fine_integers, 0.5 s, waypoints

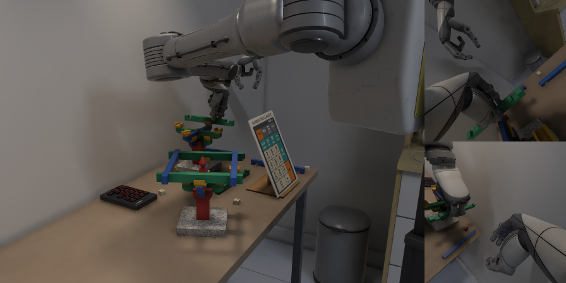R 746 -315 1042, 0 0 -100, 83 56 0, 36, tips 14 25 134, 26 77 135, 7 77 135, -11 43 71. L 718 -122 955, 19 6 -98, -33 94 -1, 11, tips 16 -36 134, 26 -63 135, 7 -63 136, -11 -47 60. Base. Camera -317 814 1288, 72 -64 -29, -66 -75 0
74633,-31459,104196,-14668,-27763,26,3585,1435,2474,13382,2605,7691,13539,706,7667,13545,-1062,4309,7124,71803,-12197,95496,-4914,28968,378,1051,1613,-3595,13432,2596,-6261,13538,704,-6270,13586,-1119,-4654,6039,0,0,0

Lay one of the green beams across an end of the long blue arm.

74629,-31467,104198,-14668,-27763,28,3582,1435,2434,13381,2603,7696,13537,704,7672,13542,-1059,4312,7048,71802,-12174,95485,-4914,28968,380,2140,1487,-2944,13443,2526,-6949,13549,701,-6994,13586,-1119,-4558,6290,-2,5,2
